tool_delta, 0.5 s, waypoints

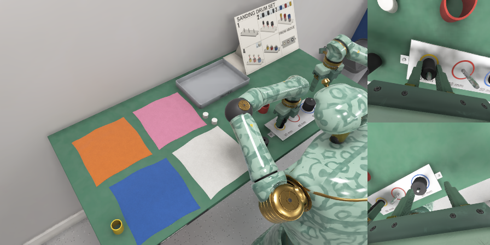R 611 839 928, 0 100 0, 94 1 35, 68. L 428 918 785, 0 100 0, 82 0 58, 29. Base. Camera 958, 0 76 65, 100 0 0

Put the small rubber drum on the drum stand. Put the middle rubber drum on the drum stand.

R500500500500500499500 L500500503500500500521 B500500500
